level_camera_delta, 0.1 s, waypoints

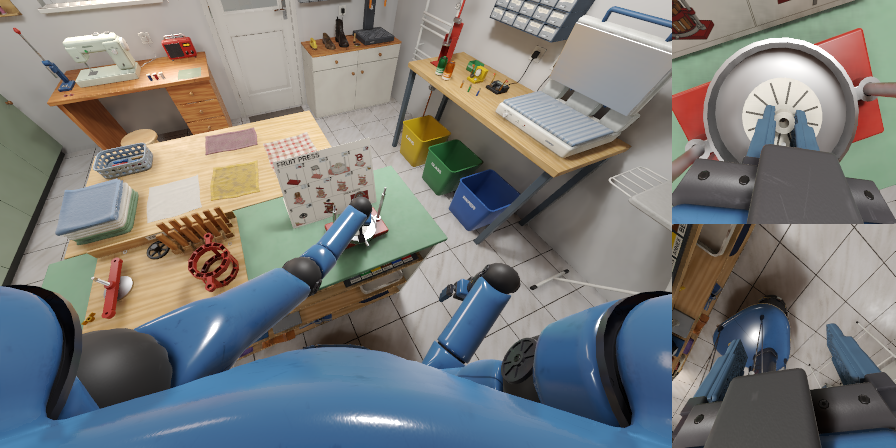R 402 754 195, 0 100 0, 94 0 -35, 94. L 89 796 534, 4 94 34, 99 0 -10, 22. Base. Camera 1704, 0 83 56, 100 0 0

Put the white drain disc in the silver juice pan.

R500500500501499500500 L500501499500501500516 B500500499
